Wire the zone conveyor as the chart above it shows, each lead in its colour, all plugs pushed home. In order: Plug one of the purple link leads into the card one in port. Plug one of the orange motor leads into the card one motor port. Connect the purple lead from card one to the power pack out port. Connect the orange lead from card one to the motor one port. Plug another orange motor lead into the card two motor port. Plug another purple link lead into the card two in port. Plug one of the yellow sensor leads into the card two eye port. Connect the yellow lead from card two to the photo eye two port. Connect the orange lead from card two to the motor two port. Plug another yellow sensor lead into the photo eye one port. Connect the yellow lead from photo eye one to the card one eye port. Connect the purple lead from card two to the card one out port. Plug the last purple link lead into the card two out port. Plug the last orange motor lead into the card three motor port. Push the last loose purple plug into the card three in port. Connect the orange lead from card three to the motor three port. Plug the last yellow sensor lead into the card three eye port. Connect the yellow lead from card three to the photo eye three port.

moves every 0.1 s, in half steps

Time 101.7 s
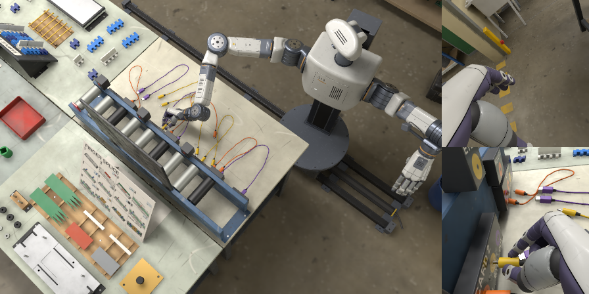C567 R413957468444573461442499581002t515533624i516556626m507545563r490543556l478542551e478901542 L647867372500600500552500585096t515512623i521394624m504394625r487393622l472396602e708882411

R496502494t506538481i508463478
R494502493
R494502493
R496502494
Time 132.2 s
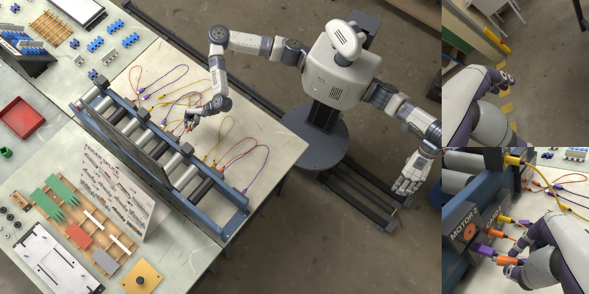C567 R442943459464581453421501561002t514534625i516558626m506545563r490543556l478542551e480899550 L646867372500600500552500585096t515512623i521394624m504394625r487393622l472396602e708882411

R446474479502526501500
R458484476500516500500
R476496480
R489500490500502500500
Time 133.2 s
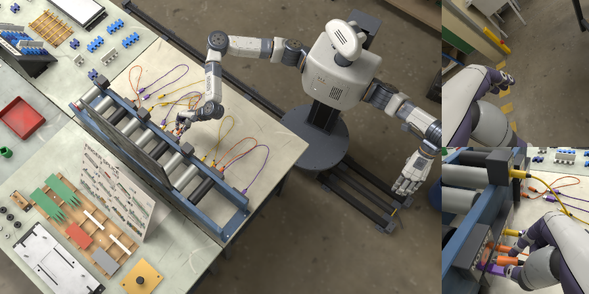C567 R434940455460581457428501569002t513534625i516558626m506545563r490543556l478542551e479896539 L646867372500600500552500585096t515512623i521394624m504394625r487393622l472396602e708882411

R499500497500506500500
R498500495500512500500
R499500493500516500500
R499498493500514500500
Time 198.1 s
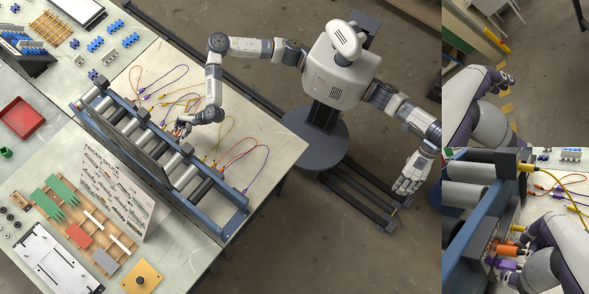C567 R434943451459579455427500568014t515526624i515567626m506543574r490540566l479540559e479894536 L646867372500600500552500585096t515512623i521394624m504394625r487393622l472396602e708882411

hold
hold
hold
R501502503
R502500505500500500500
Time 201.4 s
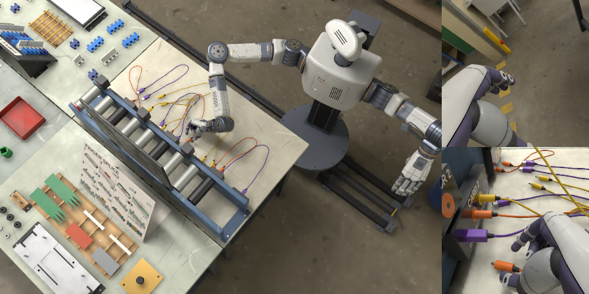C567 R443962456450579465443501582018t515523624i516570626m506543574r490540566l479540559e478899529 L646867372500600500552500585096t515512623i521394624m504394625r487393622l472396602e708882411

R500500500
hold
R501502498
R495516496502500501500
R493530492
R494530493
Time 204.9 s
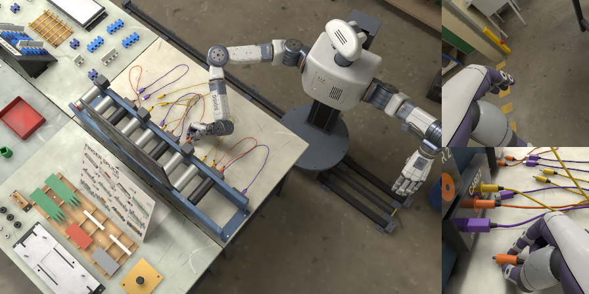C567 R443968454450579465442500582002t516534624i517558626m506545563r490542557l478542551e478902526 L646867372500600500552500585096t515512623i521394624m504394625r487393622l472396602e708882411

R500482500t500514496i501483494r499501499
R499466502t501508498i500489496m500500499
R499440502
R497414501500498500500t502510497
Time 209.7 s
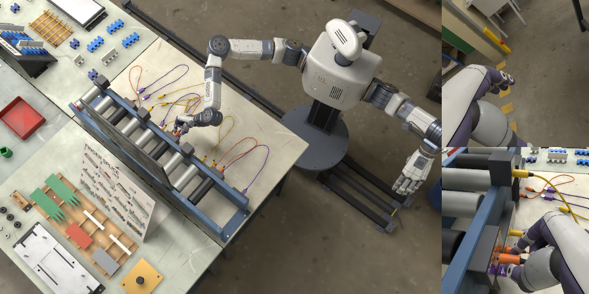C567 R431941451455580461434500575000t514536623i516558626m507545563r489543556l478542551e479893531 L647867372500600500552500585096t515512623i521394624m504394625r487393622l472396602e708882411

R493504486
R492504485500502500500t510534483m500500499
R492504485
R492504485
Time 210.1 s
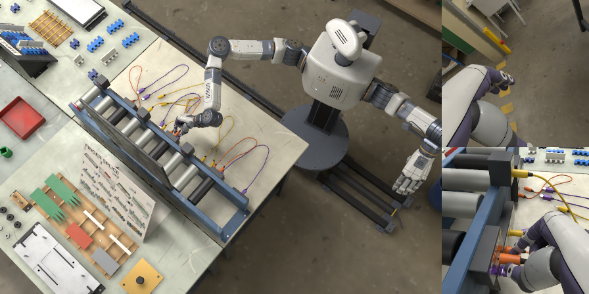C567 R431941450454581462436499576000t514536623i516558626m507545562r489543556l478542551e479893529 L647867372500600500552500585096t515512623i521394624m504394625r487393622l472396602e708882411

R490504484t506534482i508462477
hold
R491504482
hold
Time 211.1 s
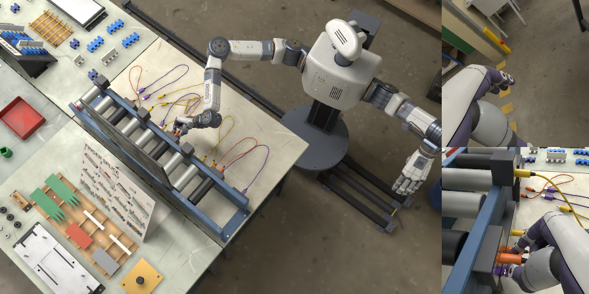C567 R431941449454580462435500576001t512537623i516560626m507545562r489543556l478542551e479893529 L647867372500600500552500585096t515512623i521394624m504394625r487393622l472396602e708882411

Rt500497500i500503500
R500498500t500495500i499504500
R505488504t502490501i499508499m500499505r500500503l500498504
R512478508t503492501i500506499m500499504r500499504l500499503
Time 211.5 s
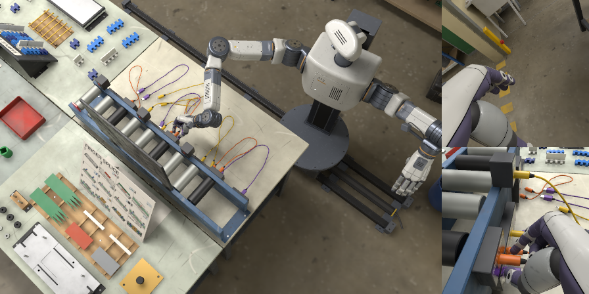C567 R431940450454580462436499577011t513529623i515567626m507544565r490542558l478541553e479893529 L646867372500600500552500585096t515512623i521394624m504394625r487393622l472396602e708882411

R535478501500492500500i500503499m500499507r500498507l501498506
R558486490500482500500i500499500m500500504r500499504l500500503
R576506474500472500500t501500501r500501503l500500503e501492512
R585528460498466499500m500500502r500500502l500500502
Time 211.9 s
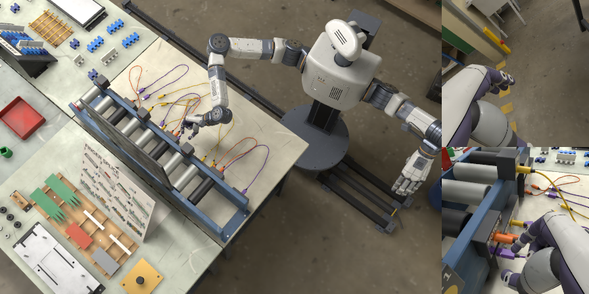C567 R442938448459580457427499568015t514526624i515568625m507544570r490541563l478540557e479891532 L646867372500600500552500585096t515512623i521394624m504394625r487393622l472396602e708882411

R590538454498464499500
R590538454498464499500m500500502
R587542455500462500500m500500502r500500501l501500501
R579548458500464500500m499500502r500500501
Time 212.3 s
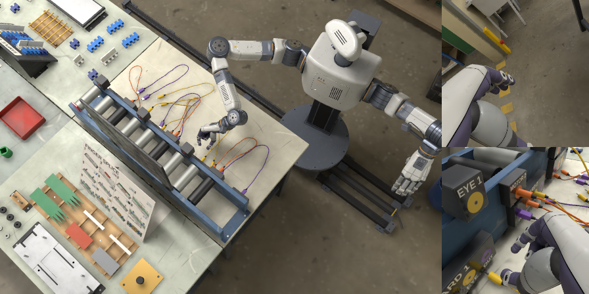C567 R464948436474580446410500543014t515527625i515567625m507543572r490541565l478540559e479893529 L646867372500600500552500585096t515512623i521394624m504394625r487393622l472396602e708882411

R559564464498472499500m499500502
R532574473498480499500r500499501l500499501e499518479
R512562484500488500500
R501538494
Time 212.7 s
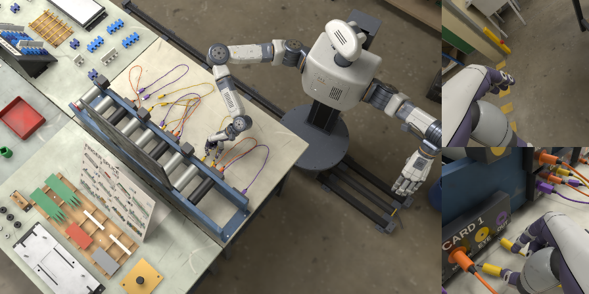C567 R471961431481580443405500531014t515527625i515567625m506543573r490540566l478539560e479897524 L646867372500600500552500585096t515512623i521394624m504394625r487393622l472396602e708882411

R498518499
hold
hold
hold
R502508492
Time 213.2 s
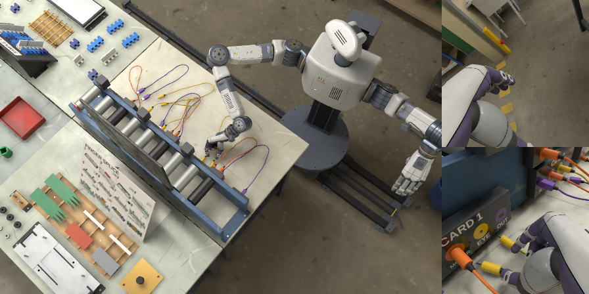C567 R470962431481580443405500531014t515527625i515567625m506543573r490540566l478539560e479898524 L646867372500600500552500585096t515512623i521394624m504394625r487393622l472396602e708882411

R505518485500498500500
R504524478
R500524476
R499518478
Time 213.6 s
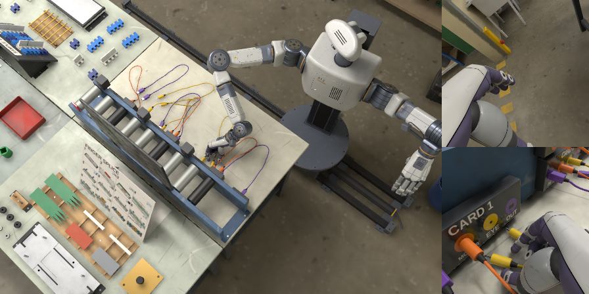C567 R471967426481580443405500530014t515527625i515567625m506543573r490540566l478539560e480900519 L646867372500600500552500585096t515512623i521394624m504394625r487393622l472396602e708882411

R497510483
R498504490
R500504496t499499500
hold
hold
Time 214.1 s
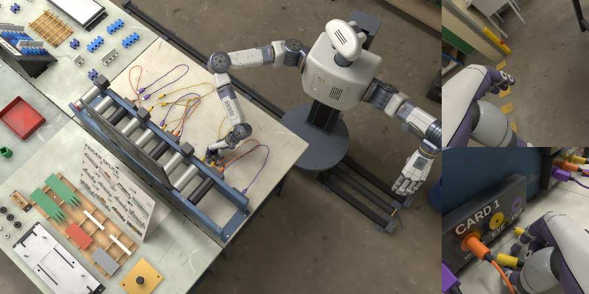C567 R471967424481579442405500530013t516527624i515567625m506543573r490540566l478539560e480900516 L646867372500600500552500585096t515512623i521394624m504394625r487393622l472396602e708882411

Rt499504500i500495500
R500502500
R500504500t499505500i500494500
Rt499505500i500494500
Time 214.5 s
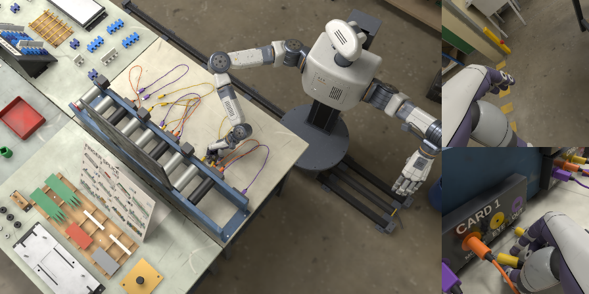C567 R471967424481579442405500530007t516531625i515562626m506543574r490540566l478539560e480900516 L646867372500600500552500585096t515512623i521394624m504394625r487393622l472396602e708882411

Rt499505500i500494500
R500506500t499505500i501494500
Rt499504499i501494499
Rt500514496i502485495m500500498r500500498l501500498
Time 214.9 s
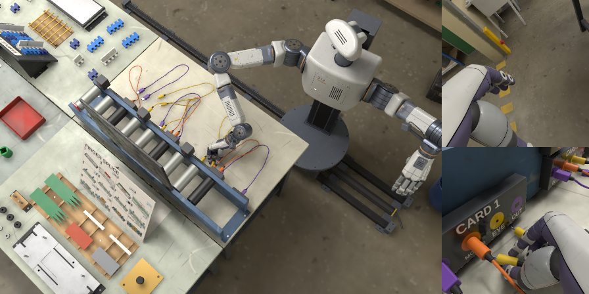C567 R471967424481579442405500531003t516533625i516559626m506543574r490540566l478539560e480900516 L647867372500600500552500585096t515512623i521394624m504394625r487393622l472396602e708882411

R500502500t501522492i504477491m501500497r500500497
R499498502t502524491i505476490m501500497l501501497
R499488506m500500497r500500497
R498474514t501517494i503483493m500500497r500500497l501501497
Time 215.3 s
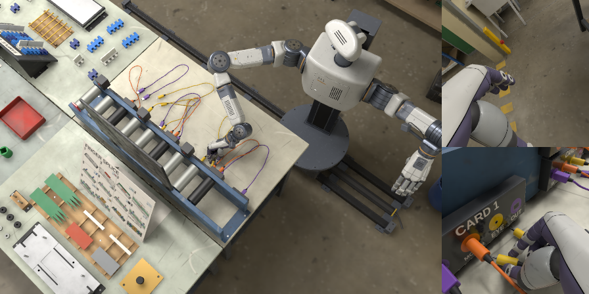C567 R471966425482580442405500530001t516534625i516557626m506543570r490540562l479540556e480900517 L646867371500600500552500585096t515512623i521394624m504394625r487393622l472396602e708882411

R493450525500506500500t500512497i502488496m500500497r500500497
R487430533500516500500m500500497r500500497l500500498
R480414537501526498500m500500497r500501497l500500498
R474406536501532498500t501515495i503485495m500500497l500500498e504462515
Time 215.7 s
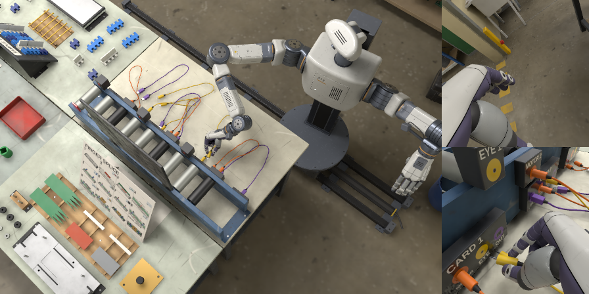C567 R468953431476580445409500541002t515534625i516558626m507544566r490540559l479540554e480895523 L646867372500600500552500585096t515512623i521394624m504394625r487393622l472396602e708882411

R470404535503534499500t501517494i503483494m500500497r500501498l500501498e507456510
R470406535503536499500t501519493i503481492m500501498r500501498
R468412525502534501500t502520493i503479491m500501498l500501499
R465426512502528501500t502522492i504477490m500501499r500501499l500501499
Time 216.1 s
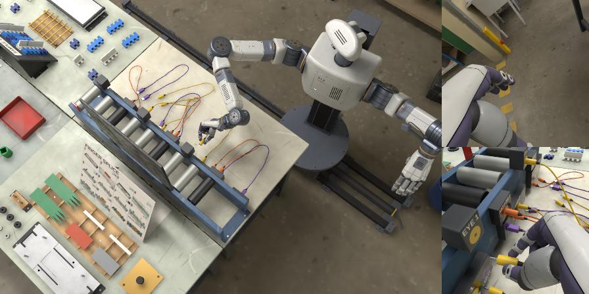C567 R460931439462580454423500564002t515534625i516557626m507545563r490542557l478541552e481887524 L646867372500600500552500585096t515512623i521394624m504394625r487393622l472396602e708882411

R469454496502518501500t503524491i505476490r500501499
R478482485t502517494i502483493r500501499
R488498488500502500500t502512497i501488496
hold
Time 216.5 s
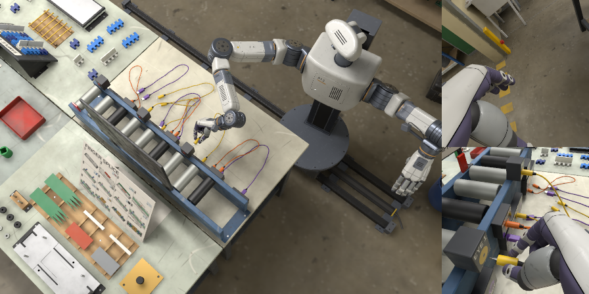C567 R456927437460581457427500568003t515534625i516558626m507545563r490543556l478542551e482885521 L646867372500600500552500585096t515512623i521394624m504394625r487393622l472396602e708882411

hold
Rt502512496
hold
hold
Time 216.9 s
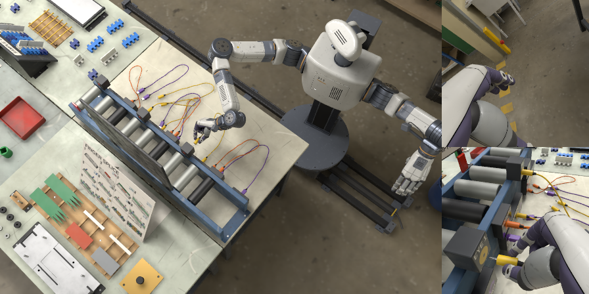C567 R456927437460581457427500568003t515534625i516558626m507545563r490543556l478542551e482885521 L646867372500600500552500585096t515512623i521394624m504394625r487393622l472396602e708882411

hold
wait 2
R498500499500502500500
R497502496500506500500
R498502495500506500500
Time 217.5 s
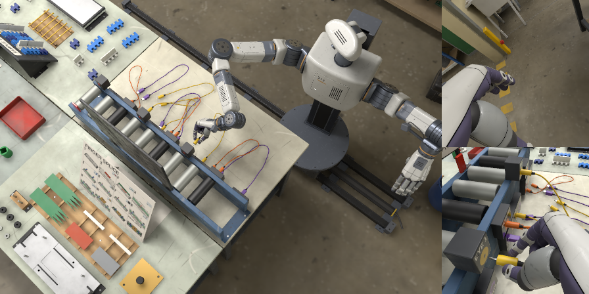C567 R456927437459581458428500570003t515534625i516558626m507545563r490543556l478542551e482885520 L646867372500600500552500585096t515512623i521394624m504394625r487393622l472396602e708882411

R495502496500506500500
R494500495
R493500492
R493500490500502500500
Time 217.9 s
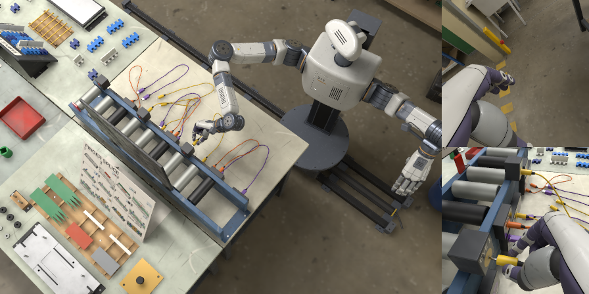C567 R455927435458581458430500571003t515534625i516558626m507545563r490543556l478542551e483885518 L646867372500600500552500585096t515512623i521394624m504394625r487393622l472396602e708882411

R493500490
hold
Rt504513496i502486495
Rt504515495i502484494
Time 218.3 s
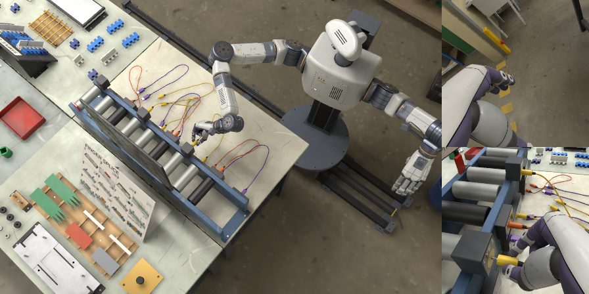C567 R454927435457581459431500572002t515534625i516558626m507545563r490543556l478542551e483885517 L646867372500600500552500585096t515512623i521394624m504394625r487393622l472396602e708882411

Rt504517494i503482493
Rt504520493i503480492
Rt504524491i504475489
Rt505530487i506470485
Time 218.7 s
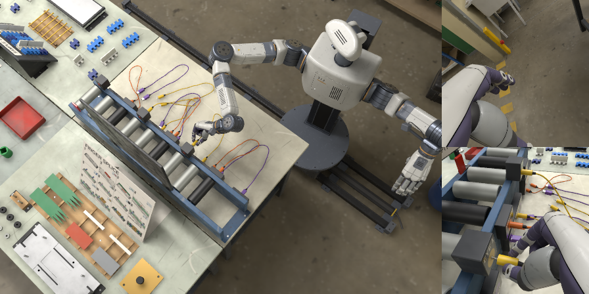C567 R454927434457581459431500572002t515534625i516557626m507545563r490543556l478542551e483885517 L646867372500600500552500585096t515512623i521394624m504394625r487393622l472396602e708882411

R497500496t505531487i506469485
R495500496500502500500
R496502494i506469484
R497502492500502500500
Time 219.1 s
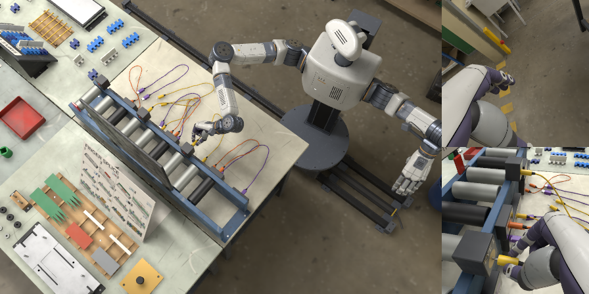C567 R454927434457581459431500573001t514535625i516557626m507545563r490543556l478542551e483885516 L647867372500600500552500585096t515512623i521394624m504394625r487393622l472396602e708882411

R497502492
R495502491
R495502491500502500500
R494502493
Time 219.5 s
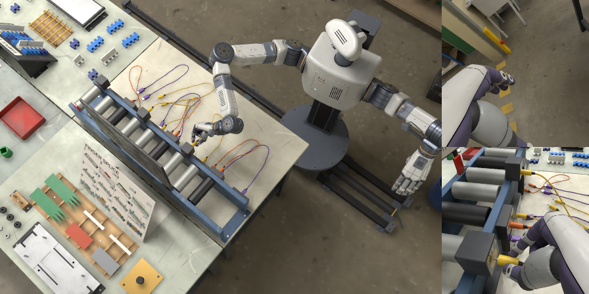C567 R453927433457581460432500574001t514535625i516557626m507545563r490543556l478542551e483885515 L647867372500600500552500585096t515512623i521394624m504394625r487393622l472396602e708882411

R495502491
R493504490
R493504490500502500500t507530486
hold
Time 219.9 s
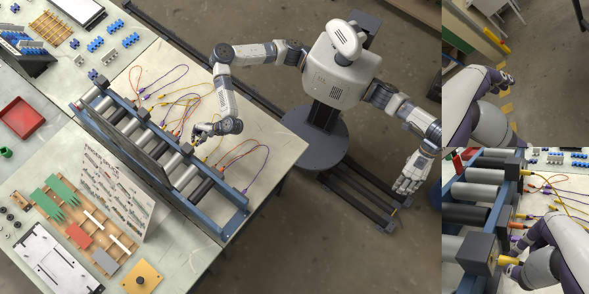C567 R453927433456581461433500574001t514535624i516558626m507545563r490543556l478542551e484885514 L647867372500600500552500585096t515512623i521394624m504394625r487393622l472396602e708882411

hold
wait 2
R493504490t509536482i508463478
Rt509537481i509461477
R492504489
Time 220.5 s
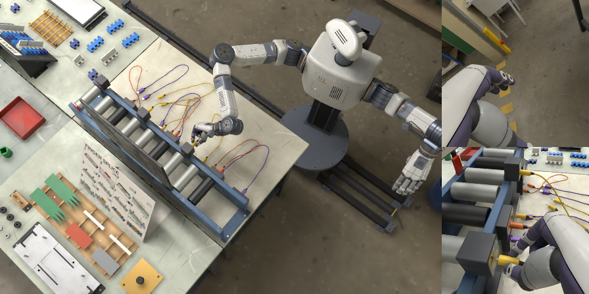C567 R453927433456581461433500575001t514536624i516557626m507545563r490543556l478542551e484885514 L647867372500600500552500585096t515512623i521394624m504394625r487393622l472396602e708882411

R491506487
hold
R492506485499502502500
R490506484
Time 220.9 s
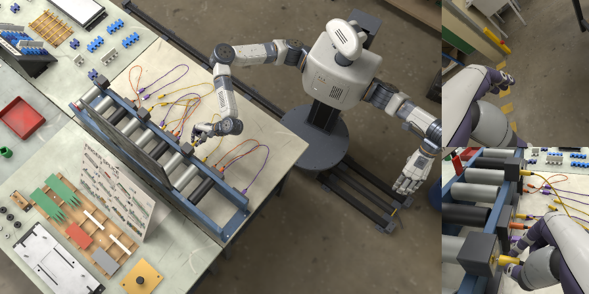C567 R453927433455581461434499575000t513536624i516558626m507545563r490543556l478542551e484885513 L647866372500600500552500585096t515512623i521394624m504394625r487393622l472396602e708882411

R490506484
R490506484498500499500
R488508483t512537481
R489508481t508537481
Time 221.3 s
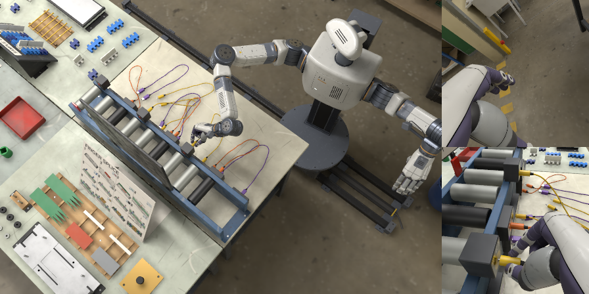C567 R452927432455581462435500576000t513536624i516558626m507545563r490543556l478542551e484885512 L647866372500600500552500585096t515512623i521394624m504394625r487393622l472396602e708882411

hold
R492508485
hold
hold
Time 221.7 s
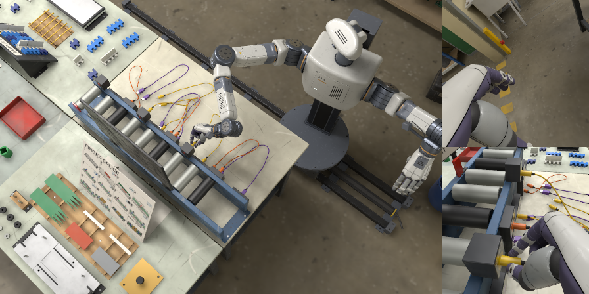C567 R452927431455581462435500576000t511537624i516558626m507545563r490543556l478542551e484885511 L647866372500600500552500585096t515512623i521394624m504394625r487393622l472396602e708882411

hold
R496504494t505520493i504478491
R500502500500500500500t501500500i500499500
R500502500t500498500i499502500
R501500498t500497500i499504500
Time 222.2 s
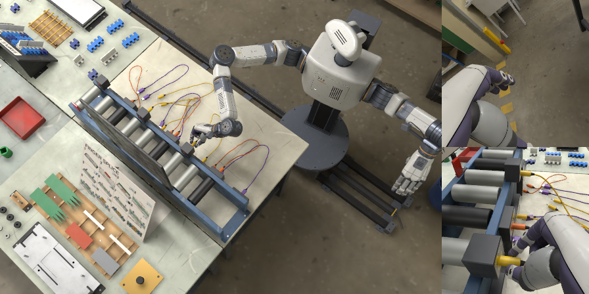C567 R452926432455581462435500576002t511535624i516559627m507545563r490543556l478542551e484885512 L646867372500600500552500585096t515512623i521394624m504394625r487393622l472396602e708882411

R503490504t501491500i499509499m500500502r500499502l500499501
R510478511t503487500i499513498m500500504r500497503l500500503
R526468530t503491500i499509499m500499504r500498506l500499504
R544466547500498500500i500503500m500499507r500499504l501497504e500470542
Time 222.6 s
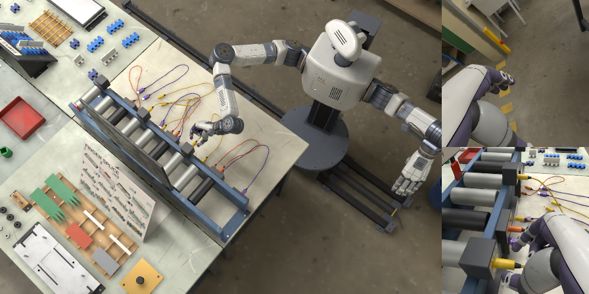C567 R455923434455581462435500576020t513523624i514572625m507545566r490540559l478541554e484883515 L646867371500600500552500585096t515512623i521394624m504394625r487393622l472396602e708882411

R561484564t502500500m500499507r500500503l501498505e501464554
R567514569500498500500m500500502r500500502e502470552
R561554553500496500500i500499500m499500502r500500502e496494536
R549584532500494500500m499500502r500500502l500500502e491518514
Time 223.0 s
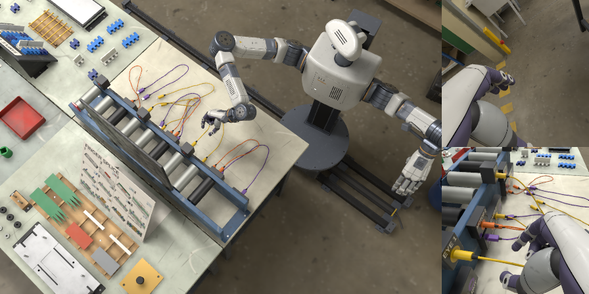C567 R468925447455580460433500574019t515523624i515571626m506544571r490540563l479539558e484878525 L647867372500600500552500585096t515512623i521394624m504394625r487393622l472396602e708882411

R537600515501492498500r500500502
R531606506501492498500r500500502
R519602493500492500500
R504596478500492500500
